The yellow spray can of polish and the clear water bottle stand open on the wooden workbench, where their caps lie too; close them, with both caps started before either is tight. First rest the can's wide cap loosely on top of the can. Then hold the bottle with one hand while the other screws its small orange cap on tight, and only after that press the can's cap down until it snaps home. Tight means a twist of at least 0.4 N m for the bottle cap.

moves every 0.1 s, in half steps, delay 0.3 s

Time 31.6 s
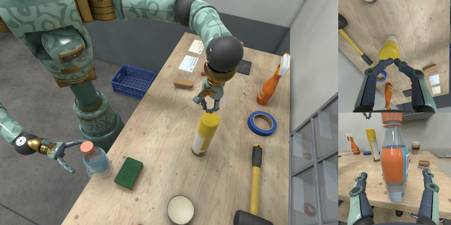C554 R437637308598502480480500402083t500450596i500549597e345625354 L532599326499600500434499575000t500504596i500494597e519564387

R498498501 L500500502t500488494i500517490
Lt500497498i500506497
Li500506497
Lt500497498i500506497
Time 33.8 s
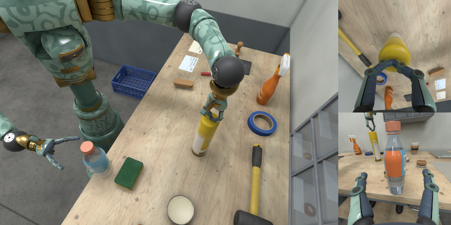C554 R431635309598502480480500402083t500450596i500549597e341623356 L536611326500600499433500574000t500500593i500496594e519569387

L500500502t500529502i500474502
L500486502t500529502i500474502
L499472504t500527501i500473501
L497454505t500512499i500485499
L497438503t500502500i500496500
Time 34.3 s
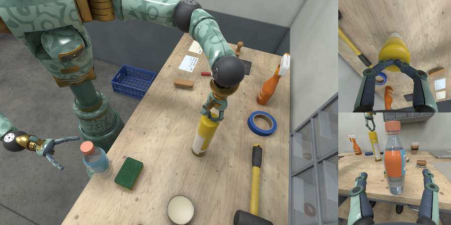C554 R431636309598502480480500402083t500450596i500549597e341623356 L536610326500600500433500574007t500509595i500491595e519569387

L498436501i500501500
L498442501t500497501
L498458501i500502500
L498478501t500499500
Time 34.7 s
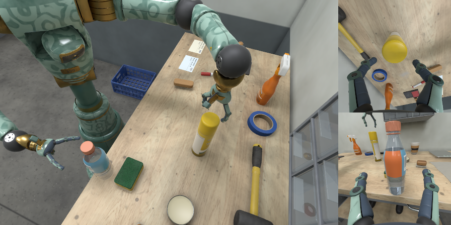C554 R431635309598502480480500402083t500450596i500549597e340623357 L537602326499600500433500574056t500534596i500467596e519566387

L497492503
L497496503
hold
hold
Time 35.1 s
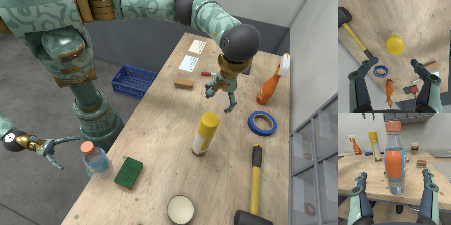C554 R431635309598502480480500402083t500450596i500549597e340623357 L537593326499600500433500574051t500531597i500469597e518563386

hold
hold
hold
hold
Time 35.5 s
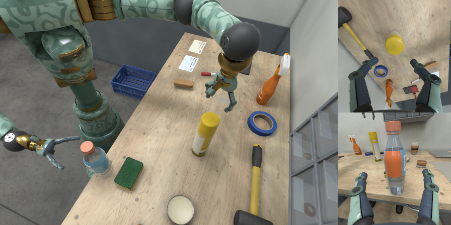C554 R431635309598502480480500402083t500450596i500549597e340623357 L537593326499600500433500574050t500531596i500469597e518562386

hold
hold
hold
hold
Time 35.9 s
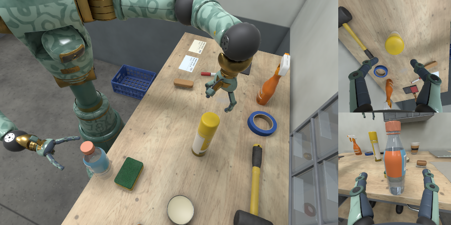C554 R431635309598502480480500402083t500450596i500549597e340623357 L537593326499600500433500574050t500531596i500469597e518562386

hold
hold
hold
hold
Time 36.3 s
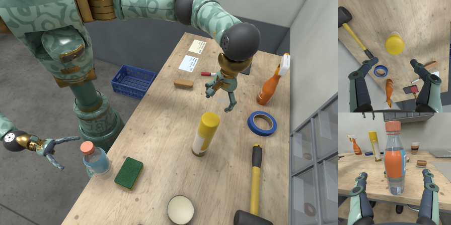C554 R431635309598502480480500402083t500450596i500549597e340623357 L537593326499600500433500574050t500531596i500469597e518562386

done
